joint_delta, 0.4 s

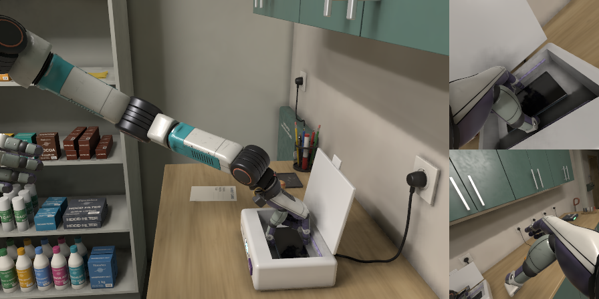R joints 22 15 -30 138 8 -67 82, 463 37 402, 39 83 -39, 91 -30 27, 93, tips 15 -10 122, 21 103 119, 4 105 123, -13 105 119, -28 101 98. L joints 33 47 -26 58 27 -55 47, 563 563 45, -2 -1 -100, -71 -70 2, 41, tips 15 -4 122, 15 -87 123, 7 -32 70, -8 -28 65, -17 -31 57. Torso joints 573. Camera 971 -171 592, -60 72 -35, 76 64 0

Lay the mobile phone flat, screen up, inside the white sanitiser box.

R499500500500499501500500 L501523503544514463505509t500504500i500493499m500498509r500500503l500500504
